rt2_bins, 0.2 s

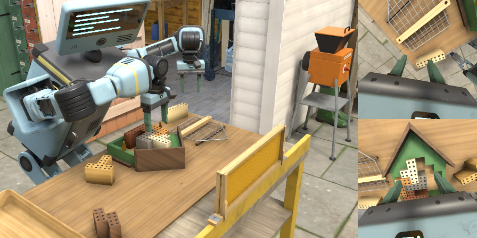R 454 -85 148, 0 0 -100, -13 -99 0, 83. L 435 237 160, 0 0 -100, -87 -50 0, 53. Base. Camera 1091 -1177 754, -41 81 -42, 90 45 -1

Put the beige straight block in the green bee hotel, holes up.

0 127 93 135 128 128 149 59 120 129 128 128 128 101 131 128 128 128
